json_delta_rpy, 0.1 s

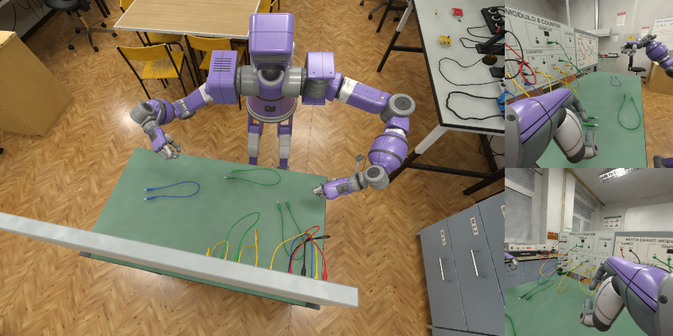R 377 -346 232, 22 63 -75, 88 20 42, 9, tips 18 30 106, 18 65 108, 6 43 74, -10 40 66. L 431 211 127, -37 -44 -82, -61 78 -14, 10, tips 17 -29 107, 18 -64 108, 6 -44 74, -10 -41 66. Base. Camera 859 17 1018, -49 -8 -87, -8 100 -4

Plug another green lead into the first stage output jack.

{"right": {"grip": 0.09}, "base": {"forward": -0.3, "left": 10.1, "turn_left": -3.0}}
